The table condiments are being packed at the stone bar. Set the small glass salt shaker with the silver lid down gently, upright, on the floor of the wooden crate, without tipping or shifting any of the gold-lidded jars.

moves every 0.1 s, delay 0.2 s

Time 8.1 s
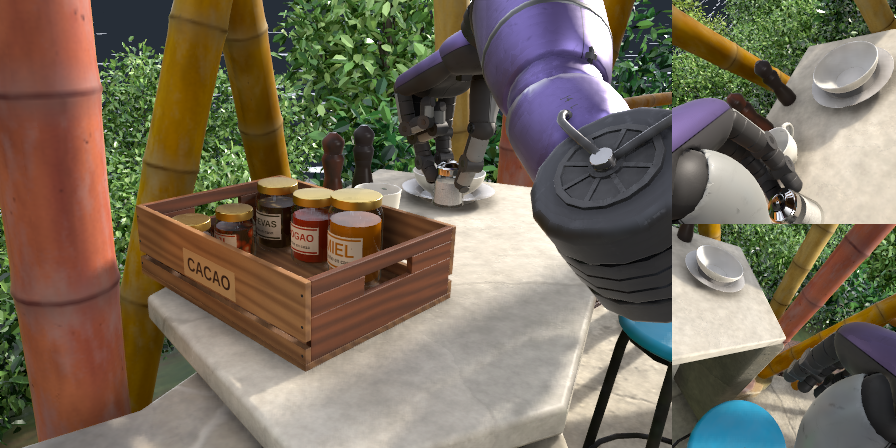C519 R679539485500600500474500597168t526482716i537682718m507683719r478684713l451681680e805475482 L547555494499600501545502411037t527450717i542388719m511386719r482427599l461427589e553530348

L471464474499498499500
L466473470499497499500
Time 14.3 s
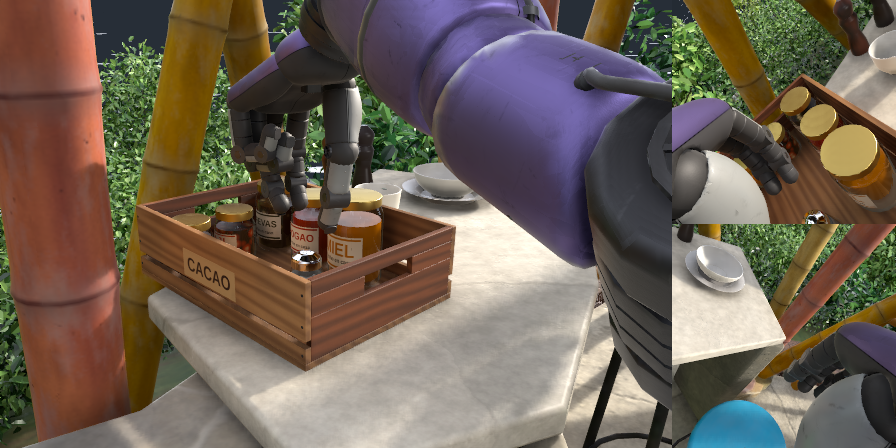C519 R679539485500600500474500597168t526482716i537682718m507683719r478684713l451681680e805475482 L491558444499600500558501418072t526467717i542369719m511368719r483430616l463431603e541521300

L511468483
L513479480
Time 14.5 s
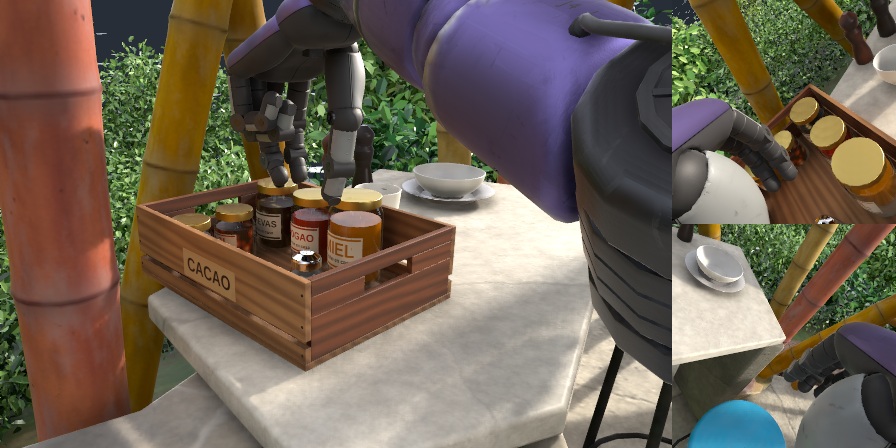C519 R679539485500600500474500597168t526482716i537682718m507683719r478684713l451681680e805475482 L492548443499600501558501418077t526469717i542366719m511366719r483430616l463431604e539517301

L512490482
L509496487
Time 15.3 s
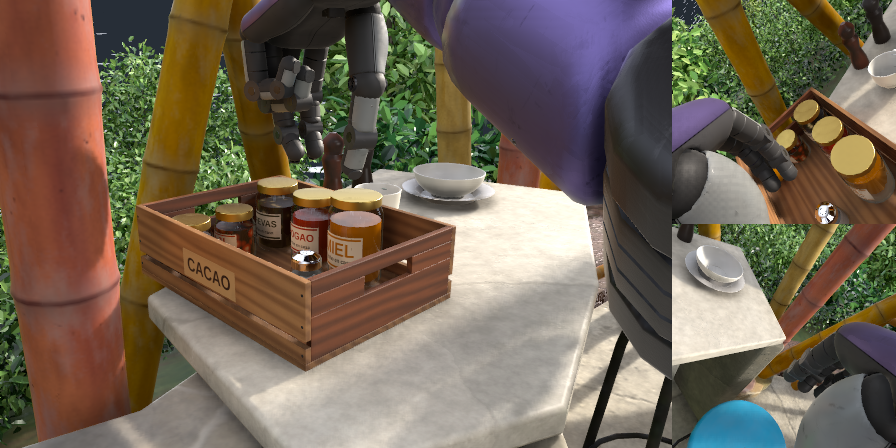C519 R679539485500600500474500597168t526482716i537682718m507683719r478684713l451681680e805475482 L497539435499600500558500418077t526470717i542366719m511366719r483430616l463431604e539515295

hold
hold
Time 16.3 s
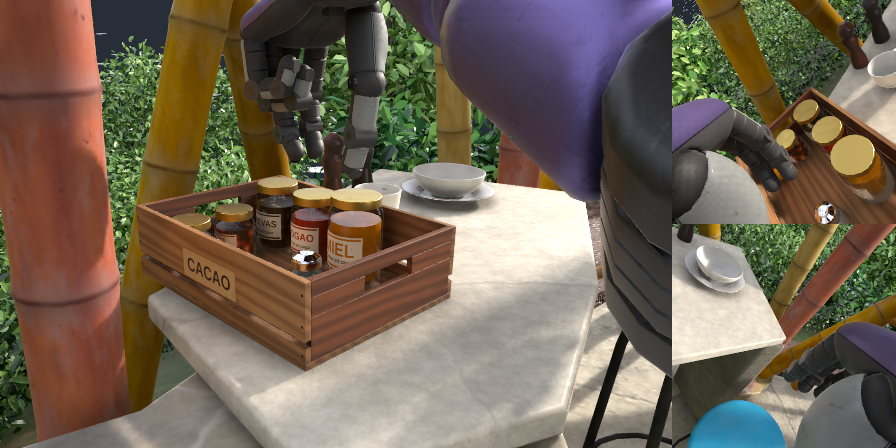C519 R679539485500600500474500597168t526482716i537682718m507683719r478684713l451681680e805475482 L497539435500600500558500418077t526470717i542366719m511366719r483430616l463431604e539514295

hold
hold
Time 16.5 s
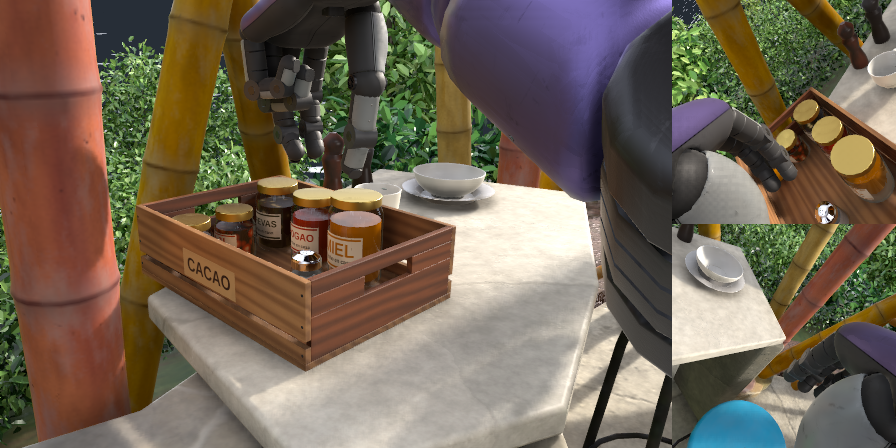C519 R679539485500600500474500597168t526482716i537682718m507683719r478684713l451681680e805475482 L497539435500600500558500418077t526470717i542366719m511366719r483430616l463431604e539514295

done
